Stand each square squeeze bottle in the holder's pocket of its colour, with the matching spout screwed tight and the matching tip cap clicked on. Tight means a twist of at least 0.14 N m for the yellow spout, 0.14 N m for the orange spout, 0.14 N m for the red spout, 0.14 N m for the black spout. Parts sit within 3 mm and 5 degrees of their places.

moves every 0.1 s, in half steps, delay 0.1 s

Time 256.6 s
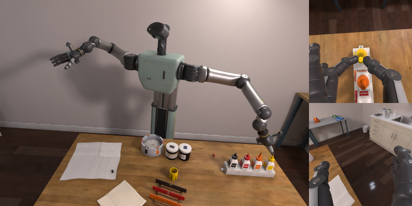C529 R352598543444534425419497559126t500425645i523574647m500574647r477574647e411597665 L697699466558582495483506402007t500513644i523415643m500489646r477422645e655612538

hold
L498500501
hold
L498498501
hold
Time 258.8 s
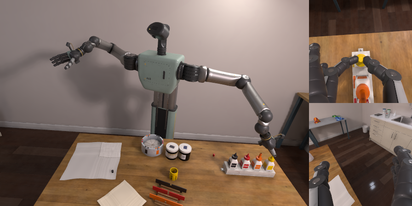C529 R352598543444534425419497559126t500425645i523574647m500574647r477574647e411597665 L702705465558582495483506402007t500513644i523415643m500489646r477422645e655611535

L499510502e499506498
L499510502e499506498
L499510502
L499514502
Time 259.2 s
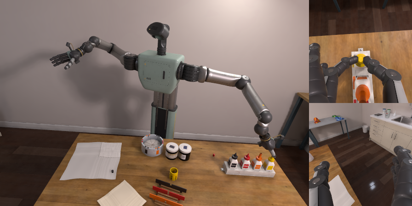C529 R351598543444534425419497559126t500425645i523574647m500574647r477574647e411597665 L702706465558581495483506402007t500513644i523415643m500489646r477422645e655612534

L499516502
L502502499500500500500
L502498501
L502502501
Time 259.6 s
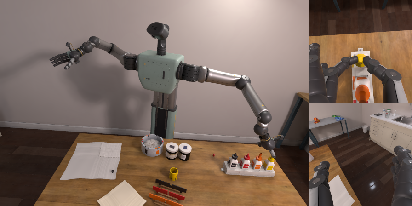C529 R351598543444534425419497559126t500425645i523574647m500574647r477574647e411597665 L702706465558581495483506402007t500513644i523415643m500489646r477422645e655612534

hold
hold
hold
L500500500
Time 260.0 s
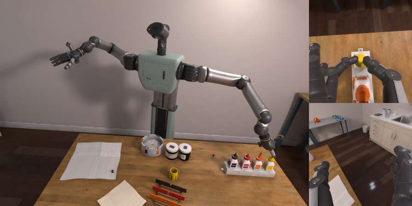C529 R351598543444534425419497559126t500425645i523574647m500574647r477574647e411597665 L702706465558581495483506402007t500513644i523415643m500489646r477422645e655612534

hold
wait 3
Lt500487495m500519492
L499502502501500502500t500499500m500501500
Lt500501500m500500499
